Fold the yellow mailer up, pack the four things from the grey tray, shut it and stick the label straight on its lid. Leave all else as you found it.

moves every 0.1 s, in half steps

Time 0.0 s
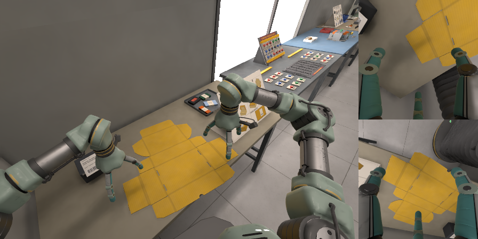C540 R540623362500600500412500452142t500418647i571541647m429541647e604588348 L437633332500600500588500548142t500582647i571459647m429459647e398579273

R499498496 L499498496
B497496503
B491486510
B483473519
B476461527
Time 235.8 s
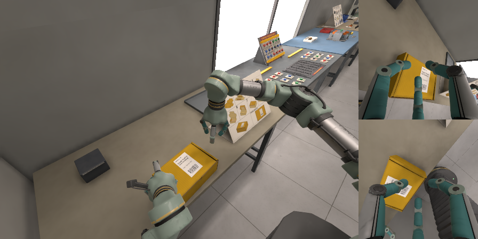C540 R530621370500600500570500429051t500467647i529516647m471517647e599579364 L474626328473557577484418555037t500527647i523487647m477486647e462636236

R509458505t500496500i504502500m496502500 L480452489t500505500i505497500m495498500
R507456505t500497500i503502500m497502500 L480450489t500503500i503498500m497498500
R509456505t500495500i504502500m496502500 L480452489t500505500i504497500m496497500e490472500
R509456505i503502500 L480452489t500503500i502499500
R509458505t500495500i504503500m496502500 L480452489t500505500i504498500m496497500
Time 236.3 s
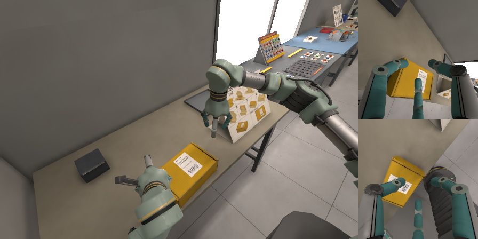C540 R532613371500600500570500429062t500460647i534519647m466519647e599573362 L470617326473557577484418555050t500533647i528483647m472483647e459629236

R509458505i503502500m497502500 L480452489t500503500m497499500
R509458503t500496500i504502500m496503500 L480452489t500505500i505497500m495498500
R509460503 L480454489
R506470501 L487466492
hold
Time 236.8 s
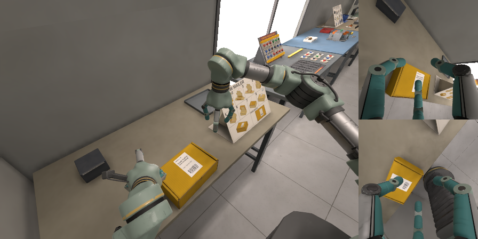C540 R533606373500600500570500429072t500456647i538522647m462522647e600568360 L465608324473557577484418555061t500539647i533481647m466481647e457622234

Rm499500500
hold
hold
hold
hold
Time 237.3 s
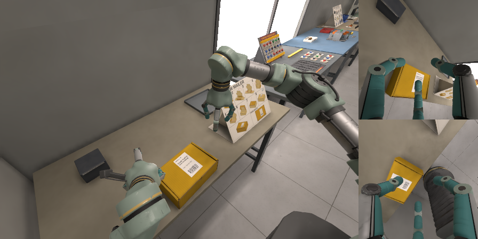C540 R533605373500600500570500429073t500455647i538522647m461522647e600567360 L465608324473557577484418555062t500539647i534480647m466481647e457622234

hold
hold
hold
hold
hold
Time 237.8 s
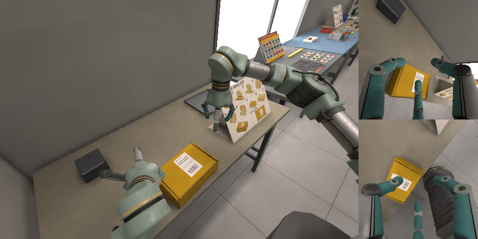C540 R533605373500600500570500429073t500455647i538522647m461522647e600567360 L465608324473557577484418555062t500539647i534480647m466481647e457622234

done
